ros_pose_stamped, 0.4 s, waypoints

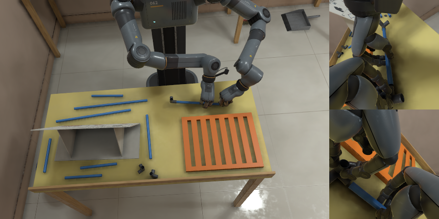R 457 148 805, -4 -17 -99, 99 -12 -2, 7, tips 15 33 123, 24 56 124, 6 56 124, -14 43 56. L 467 250 814, 3 1 -100, -24 97 1, 7, tips 16 -33 124, 24 -56 125, 6 -58 125, -14 -43 57. Base. Camera 1200 -51 2051, -51 -1 -86, 8 99 -6
right_pose: {position: {x: 0.4567, y: 0.1480, z: 0.8055}, orientation: {x: 0.745, y: 0.661, z: -0.069, w: 0.050}}
right_gripper: {position: 0.0069}
right_thumb: {thumb_x: 0.0152, thumb_y: 0.0327, thumb_z: 0.1230}
right_index: {index_x: 0.0243, index_y: 0.0562, index_z: 0.1242}
right_middle: {middle_x: 0.0056, middle_y: 0.0561, middle_z: 0.1240}
right_ring: {ring_x: -0.0136, ring_y: 0.0432, ring_z: 0.0562}
left_pose: {position: {x: 0.4671, y: 0.2504, z: 0.8139}, orientation: {x: -0.121, y: 0.993, z: 0.005, w: 0.013}}
left_gripper: {position: 0.0072}
left_thumb: {thumb_x: 0.0163, thumb_y: -0.0331, thumb_z: 0.1235}
left_index: {index_x: 0.0243, index_y: -0.0560, index_z: 0.1247}
left_middle: {middle_x: 0.0056, middle_y: -0.0578, middle_z: 0.1248}
left_ring: {ring_x: -0.0135, ring_y: -0.0427, ring_z: 0.0566}
base: {forward: 0.0000, left: 0.0000, turn_left: 0.000}

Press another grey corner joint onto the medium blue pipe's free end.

right_pose: {position: {x: 0.4573, y: 0.1532, z: 0.8075}, orientation: {x: 0.748, y: 0.654, z: -0.087, w: 0.065}}
right_gripper: {position: 0.0000}
right_thumb: {thumb_x: 0.0178, thumb_y: 0.0507, thumb_z: 0.1170}
right_index: {index_x: 0.0233, index_y: 0.0468, index_z: 0.1208}
right_middle: {middle_x: 0.0056, middle_y: 0.0480, middle_z: 0.1204}
right_ring: {ring_x: -0.0134, ring_y: 0.0433, ring_z: 0.0562}
left_pose: {position: {x: 0.4667, y: 0.2493, z: 0.8121}, orientation: {x: -0.121, y: 0.993, z: 0.005, w: 0.012}}
left_gripper: {position: 0.0000}
left_thumb: {thumb_x: 0.0185, thumb_y: -0.0536, thumb_z: 0.1164}
left_index: {index_x: 0.0234, index_y: -0.0463, index_z: 0.1208}
left_middle: {middle_x: 0.0056, middle_y: -0.0493, middle_z: 0.1209}
left_ring: {ring_x: -0.0134, ring_y: -0.0423, ring_z: 0.0569}
base: {forward: 0.0000, left: 0.0000, turn_left: 0.001}
